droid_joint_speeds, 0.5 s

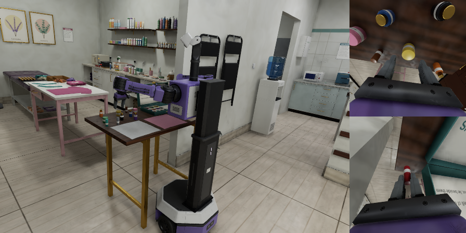R joints 103 60 70 71 -54 -73 3, 644 -423 89, 35 16 -92, -42 91 0, 18. L joints 106 49 67 92 -66 -81 66, 601 258 80, 26 0 -97, 0 100 0, 61. Torso joints 691. Base. Camera -879 1212 579, 63 -71 -31, -73 -68 7

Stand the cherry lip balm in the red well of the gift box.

[0.32, 0.48, -0.09, 0.90, -0.22, -0.16, 0.54, 0.85, 0.00, 0.00, 0.00, -0.01, 0.00, 0.00, -0.01, 0.35, 0.000, 0.000, 0.000, 0.000]
